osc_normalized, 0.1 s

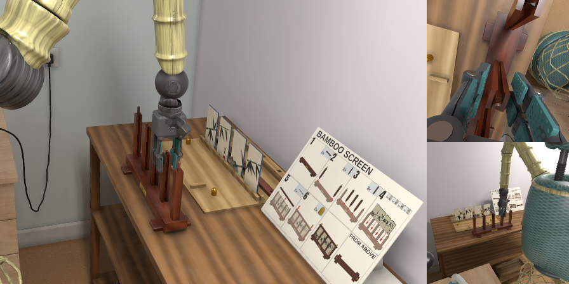R 449 -419 165, 0 0 -100, -70 71 0, 34. Base. Camera -718 -955 849, 85 30 -43, 37 -92 10

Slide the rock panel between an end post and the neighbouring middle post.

[-0.005, -0.004, 0.066, 0.000, 0.000, 0.000, 0.28, 0.000, 0.000, 0.000]
